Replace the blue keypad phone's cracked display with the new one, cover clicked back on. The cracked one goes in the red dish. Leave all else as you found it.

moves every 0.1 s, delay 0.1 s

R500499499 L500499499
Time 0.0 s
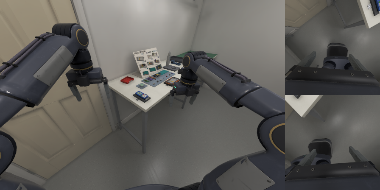C535 R554582348500600500598500518110e574536274 L449561335500600500598500517110e434536265

B501502497
B505507490
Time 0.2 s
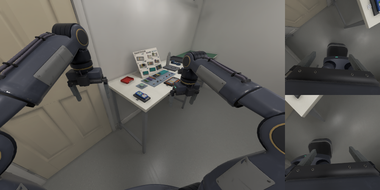C535 R554582348500600500598500518110e574536274 L449561335500600500598500517110e434536266

L499500499 B511514479
B517520469
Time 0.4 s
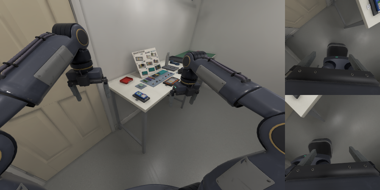C535 R554582349500600500598500518110e574536274 L449561335500600500598500517110e433536266

B522526460
B526532451
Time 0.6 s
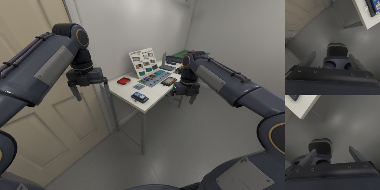C535 R554582349500600500598500518110e574536274 L449561335500600500598500517110e434536266

B531536443
B535540436
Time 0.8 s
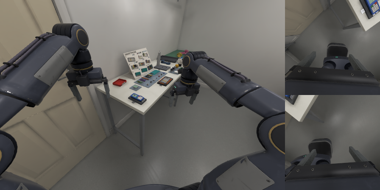C535 R554582349500600500598500518110e574536274 L449561335500600500598500517110e434536266

R499500500 B538544431
B540546427
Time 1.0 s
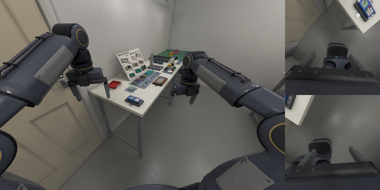C535 R554583349500600500598500518110e574536274 L449561335500600500598500517110e434536266

B543548423
B545550419
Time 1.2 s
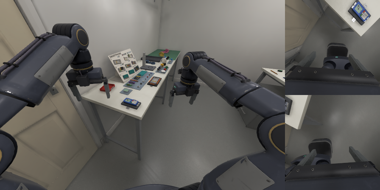C535 R554582349500600500598500518110e576536275 L449561335500600500598500517110e436536262

B545551419
B544550421
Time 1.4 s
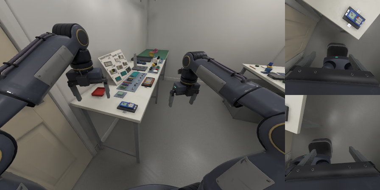C535 R554583349500600500598500518110e574536274 L449561335500600500598500517110e434536266

B542547425
B540545427
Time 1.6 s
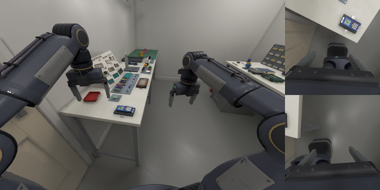C535 R554582349500600500598500518110e575536274 L449561335500600500598500517110e434536266

B536541434
B532538440
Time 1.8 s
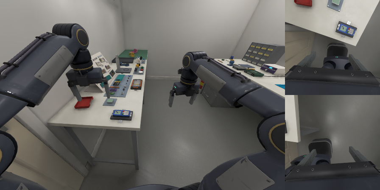C535 R554582349500600500598500518110e575536274 L449561335500600500598500517110e434536266

B528533448
B525529455
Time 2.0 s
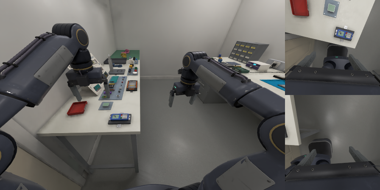C535 R554582348500600500598500518110e576536274 L449561335500600500598500517110e436536263

B519523465
B514517474
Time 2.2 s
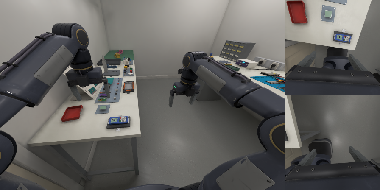C535 R554583348500600500598500518110e575536273 L449561335500600500598500517110e434536265

B508510483
hold
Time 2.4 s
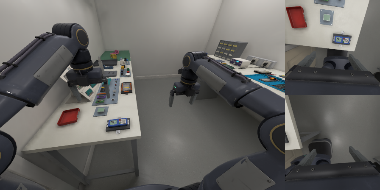C535 R554582348500600500598500518110e575536273 L449561335500600500598500517110e434536265

hold
hold
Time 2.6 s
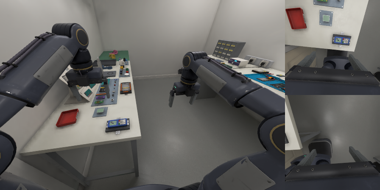C535 R554582348500600500598500518110e574536274 L449561335500600500598500517110e434536265

hold
R498500499500499500460 L499500499500501500460
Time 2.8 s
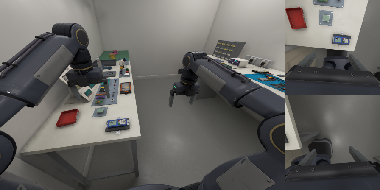C535 R554583348500600500598500518110e574536274 L449561335500600500598500517110e434536266

R492501498500496500460 L497503499500504500460
R484502498500492500460 L494508499500509500460
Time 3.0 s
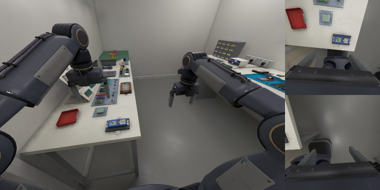C535 R553583348500600500598500520110e574536274 L449562335500600500599500515110e434536265

R472505498500486500500 L490515499500516500500
R462508497500481500467 L487519500500522500500
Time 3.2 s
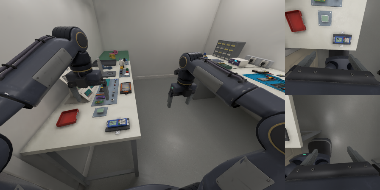C535 R547584348500600500596500529084e574536275 L447565335500600500600500504098e432536264

R455510495500478500500 L485522500500526500460
R452510496500477500500 L484524500500528500469
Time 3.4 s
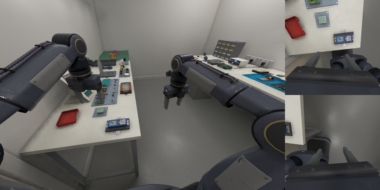C535 R538586347500600500589500545070e572536278 L444570335500600499599500484070e430536262

R451510496500476500500 L484525500501528500500
R452510496501476501500 L484525500501528500500
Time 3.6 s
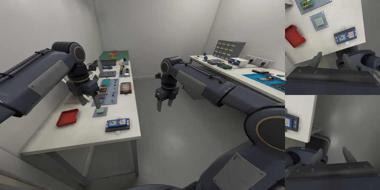C535 R530588347500600499583500556066e571536279 L441574335500600500595500468070e429536261

R452510496501476501500 L484524499500528500500
R452510496500475500500 L484524499500528500500
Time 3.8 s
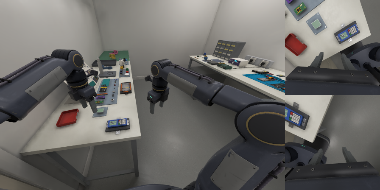C535 R517591346500600500567500574066e566537285 L437581335500600500583500445052e426536259

R452510496500476500500 L484524500500528500500
R452510496500476500500 L484524500500528500500
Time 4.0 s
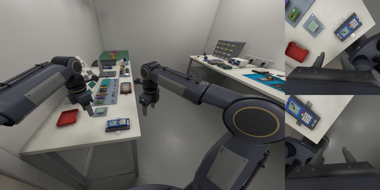C535 R506593345500600500552500585066e562538290 L433587335500600500570500428052e424536258

R453510496500476500500 L485524500500528500500
R453510496500476501500 L485524500500528500500
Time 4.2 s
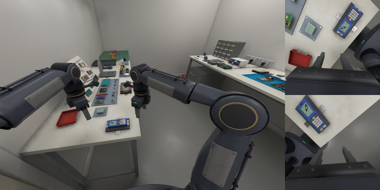C535 R496596345501600500536500593066e556539295 L430592336500600500554500416052e423537258

R451511496500476501500 L485523500500527500500
R453510496500477500500 L487521500501524500500
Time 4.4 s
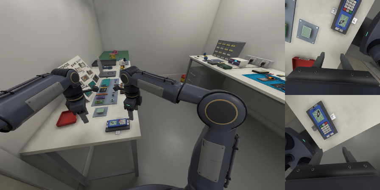C535 R485598344500600500519500598066e550541300 L427597336500600499535499406052e422537258

R455510496500478500500 L490516499501519500500
R460509496501479501500 L494510499500512500500
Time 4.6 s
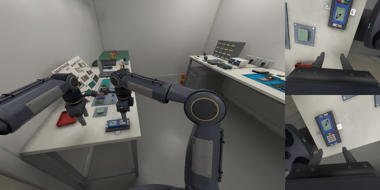C535 R475600343501600500502500600066e543544304 L424601336500600500521500402052e422537257

R470506497501484501500 L498504499500506500500
R480503498500490501500
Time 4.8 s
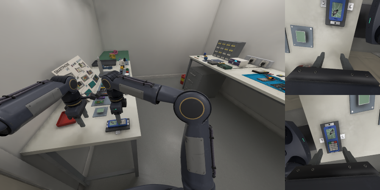C535 R468602343500600500489500599066e538546306 L423603336500600500515500401052e421537258

R491501499
R499500499500499500500
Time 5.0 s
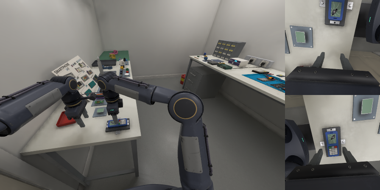C535 R465602342500600500485500599066e536547307 L423603336500600500515500401052e421537258

R501500499
hold
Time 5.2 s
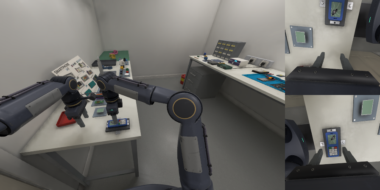C535 R465603342500600500485500599066e535547307 L423603336500600500515500401052e421537258

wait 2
R502499499
R502498499 L502498499
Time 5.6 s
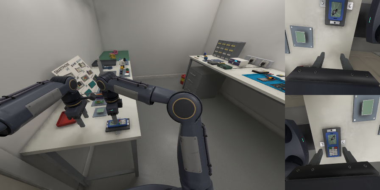C535 R466603342500600500485500599066e536547307 L423603336500600500515500401052e421537258

hold
R501499499
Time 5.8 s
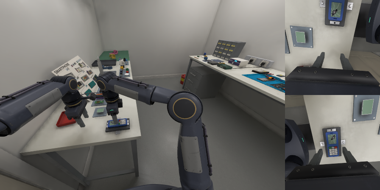C535 R466602342500600500485500599066e536547307 L424602336500600500515500401052e421537258

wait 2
R501507500
R500516500
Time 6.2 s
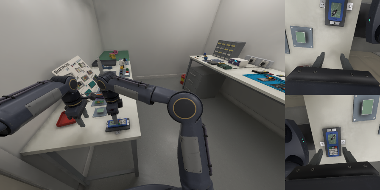C535 R466603342500600500485500599066e536547307 L424602336500600500515500401052e421537258

R499521500
R499520500
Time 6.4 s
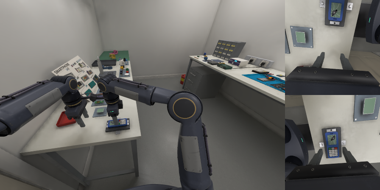C535 R465607343500600500485500599066e536547308 L424602336500600500515500401052e421537258

R500517500
R501513499
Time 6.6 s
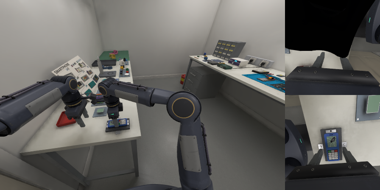C535 R465611343500600500485500599066e536548309 L424602336500600500515500401052e421537258

R501507499
hold
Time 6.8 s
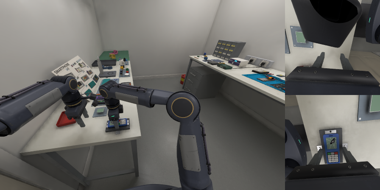C535 R465614342500600500485500599066e536548309 L424602336500600500515500401052e421537257

hold
R501499499500500501460
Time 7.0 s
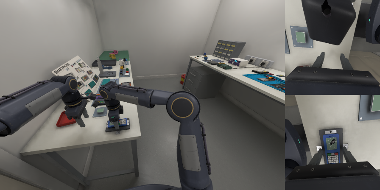C535 R465614343500600500485500599066e536548309 L424602336500600500515500401052e421537258

R501499499500500501460
R501499499500500500460
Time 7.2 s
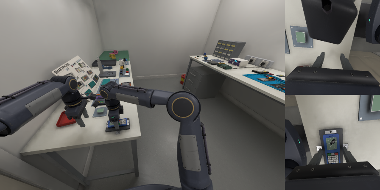C535 R465614343500600500485500599062e536548309 L424602336500600500515500401052e421537258

R500499499500500500460
R500499499500500500460
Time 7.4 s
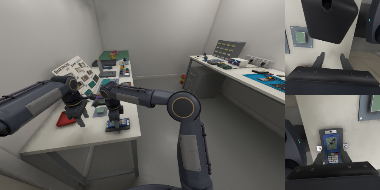C535 R465614343500600500485500599047e536548309 L424602336500600500515500401052e421537258

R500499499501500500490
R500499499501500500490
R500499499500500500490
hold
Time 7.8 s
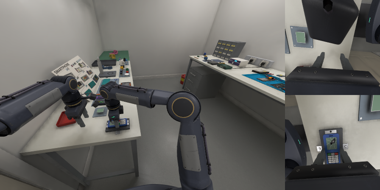C535 R465614343500600500485500599047e536548309 L424602336500600500515500401052e421537257

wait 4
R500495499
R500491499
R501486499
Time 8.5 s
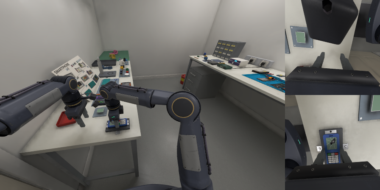C535 R465613342500600500485500599047e536548309 L424602336500600500515500401052e421537257

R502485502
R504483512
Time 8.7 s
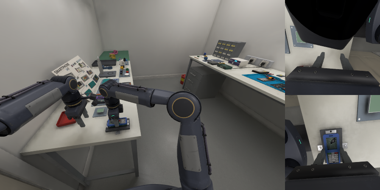C535 R465611343500600500485500599047e536548309 L424602336500600500515500401052e421537257

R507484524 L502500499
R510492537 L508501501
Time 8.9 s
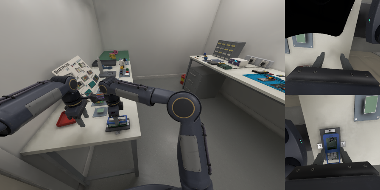C535 R466606346500600500485500599048e535549310 L424602336500600500515500401052e421537258

R513500547 L516501502
R514505551 L527503504
